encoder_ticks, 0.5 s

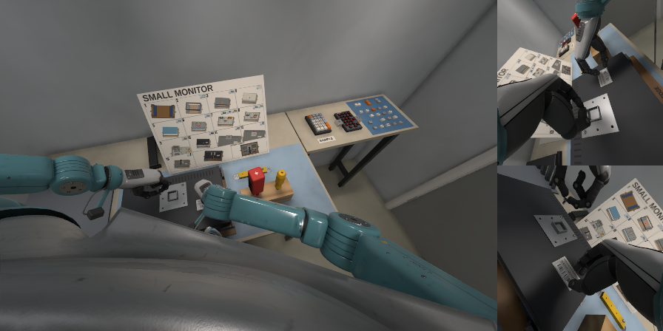R joints 39 -10 -89 84 10 -67 46, 272 210 83, 0 0 -100, 64 77 0, 20, tips 15 29 124, 21 64 125, 4 64 125. L joints 40 100 -92 127 55 -6 3, 241 359 134, 0 -2 -100, -77 64 -1, 0, tips 18 -35 106, 19 -53 108, 7 -44 65. Torso joints 429. Base. Head 16 58. Camera 100 18 663, 51 14 -85, 27 -96 0
2489,1934,1031,3004,2162,1291,2576,20,15,29,124,21,64,125,4,64,125,2499,3190,1004,3498,2679,1982,2084,0,18,-35,106,19,-53,108,7,-44,65,429,0,0,2048,2225,2709

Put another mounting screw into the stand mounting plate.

2491,1934,1032,3010,2163,1285,2576,20,15,29,125,21,64,125,4,64,125,2945,3226,524,3505,2261,1920,2491,0,18,-38,104,20,-49,106,7,-44,65,425,0,0,2048,2226,2708
